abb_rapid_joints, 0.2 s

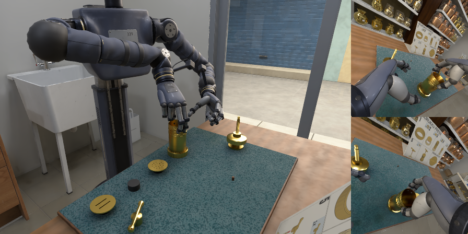R joints 90 18 -103 113 50 -91 113, 492 -17 915, 2 1 -100, 97 -25 1, 50, tips 15 13 124, 24 78 125, 6 79 125, -11 43 56, -22 42 51. L joints 3 52 -31 124 28 -23 92, 466 108 900, 19 -89 -41, -98 -20 0, 82, tips 15 2 124, 24 -95 125, 6 -95 125, -10 -41 66, -21 -39 59. Torso joints 678. Camera 1012 -408 1214, -74 55 -39, 60 80 -1
T_ROB_R: MoveAbsJ [90.5,18.2,-103.4,112.5,49.8,-91.3,113.2], vmax, fine, tool0;
T_ROB_R: g_MoveTo 50.5;
T_ROB_R: Set_thumb [14.9,13.1,124.3];
T_ROB_R: Set_index [23.9,78.4,125.4];
T_ROB_R: Set_middle [5.7,78.8,125.1];
T_ROB_R: Set_ring [-10.6,42.6,55.6];
T_ROB_R: Set_little [-22.1,41.8,50.7];
T_ROB_L: MoveAbsJ [2.9,51.5,-31.4,124.2,28.1,-22.6,91.6], vmax, fine, tool0;
T_ROB_L: g_MoveTo 82.2;
T_ROB_L: Set_thumb [15.1,1.9,124.3];
T_ROB_L: Set_index [24.0,-95.5,125.3];
T_ROB_L: Set_middle [6.1,-95.1,125.3];
T_ROB_L: Set_ring [-10.1,-40.5,66.0];
T_ROB_L: Set_little [-21.2,-38.6,59.0];
Set_torso [677.9];

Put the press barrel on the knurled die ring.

T_ROB_R: MoveAbsJ [87.5,9.6,-101.7,102.3,58.0,-105.8,134.0], vmax, fine, tool0;
T_ROB_R: g_MoveTo 35.5;
T_ROB_R: Set_thumb [17.8,33.3,121.2];
T_ROB_R: Set_index [22.6,66.6,123.9];
T_ROB_R: Set_middle [5.6,66.7,122.6];
T_ROB_R: Set_ring [-10.8,42.8,55.4];
T_ROB_R: Set_little [-21.6,41.8,50.6];
T_ROB_L: MoveAbsJ [2.6,51.2,-31.8,123.2,27.8,-21.6,91.2], vmax, fine, tool0;
T_ROB_L: g_MoveTo 82.3;
T_ROB_L: Set_thumb [15.1,2.6,124.3];
T_ROB_L: Set_index [24.0,-95.6,125.3];
T_ROB_L: Set_middle [6.1,-95.3,125.3];
T_ROB_L: Set_ring [-10.2,-40.6,65.1];
T_ROB_L: Set_little [-20.8,-38.6,59.1];
Set_torso [684.6];
